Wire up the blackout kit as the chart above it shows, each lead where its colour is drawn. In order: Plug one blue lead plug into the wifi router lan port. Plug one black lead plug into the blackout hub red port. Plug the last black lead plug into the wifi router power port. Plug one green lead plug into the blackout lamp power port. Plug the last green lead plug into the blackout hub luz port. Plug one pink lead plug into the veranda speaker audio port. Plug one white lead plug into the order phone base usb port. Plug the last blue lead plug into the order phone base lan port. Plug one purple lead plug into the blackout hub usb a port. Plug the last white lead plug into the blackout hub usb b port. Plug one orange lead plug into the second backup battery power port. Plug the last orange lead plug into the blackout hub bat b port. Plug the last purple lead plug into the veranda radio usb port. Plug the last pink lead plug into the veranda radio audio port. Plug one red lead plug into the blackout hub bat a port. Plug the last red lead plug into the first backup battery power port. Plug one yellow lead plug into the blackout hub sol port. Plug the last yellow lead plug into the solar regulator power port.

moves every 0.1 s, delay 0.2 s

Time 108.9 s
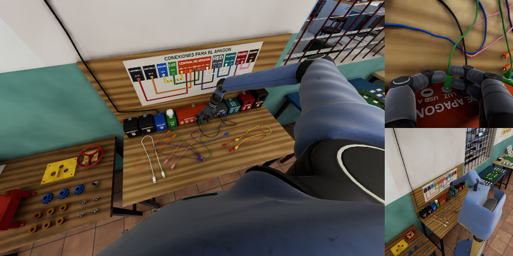C555 R518717419465593487412463469007t500483658i515510661m485515661e621576373 E480554

R497498507t500511495i500490495m500489495
R497498508e493500504
R496498509e493499504
Rt500511494e495500503
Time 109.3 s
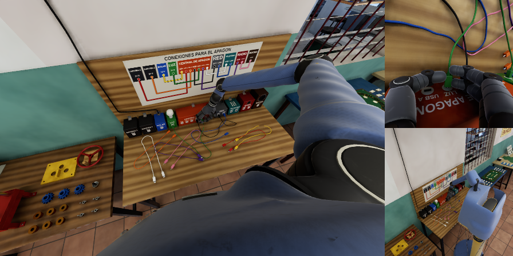C555 R518717421465593487412463469007t500483658i515510661m485515661e620577374 E480554

hold
hold
hold
R499498501
R500498498
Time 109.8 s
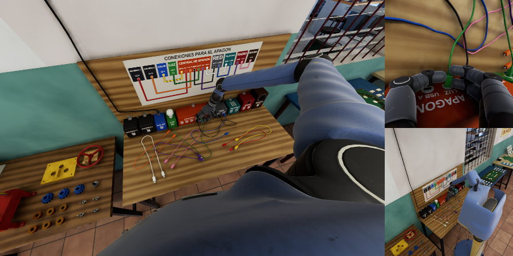C555 R518717421465593487412463469007t500483658i515510661m485515661e619576375 E480554

R500498497
hold
hold
Rt500509495i500492495m500491495
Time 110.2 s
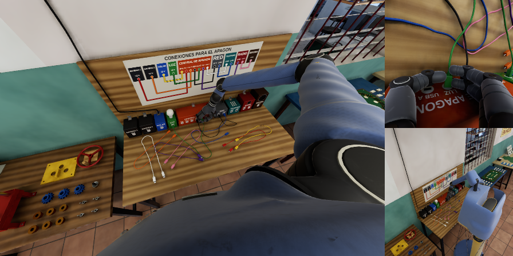C555 R518716420465593487412463469007t500483658i515509661m485515661e621576373 E480554

R499498498t500503497i500500497m500497497
Rt500495501i500510499m500505499
Rt500493501i500511499m500507499
Rt500493502i500512501m500507500
Rt500496500i500506501m500504500
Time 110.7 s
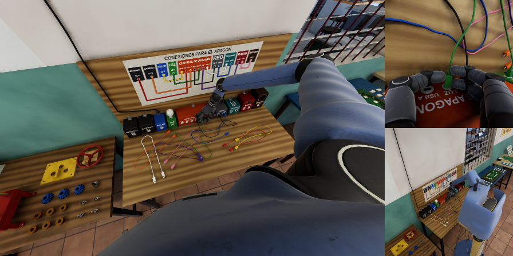C555 R518716420465593487412463469019t500478659i515518659m485520660e621576374 E480554

hold
Rt500500499
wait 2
R502492497
R506481493501498498500
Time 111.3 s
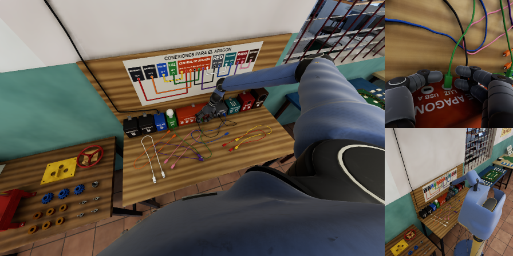C555 R518716420465593487412463470025t500476658i515522660m485523660e621576374 E480554

R504474484503493493500
R496474471506485487500e485477512
R482480461508476486500e470478520
R468489455507467490500e459484524
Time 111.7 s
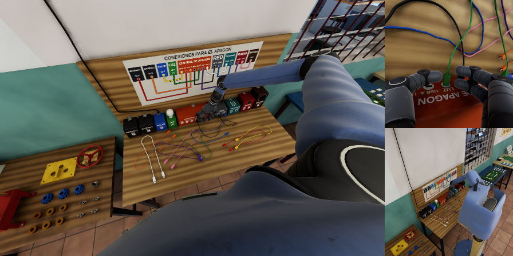C555 R519709415472595488413469462025t500476658i515522660m485523660e620569374 E480554

R459496451504461493500
R456498451503460495500
R456500451503461497500
R456499450503461498500e442497520
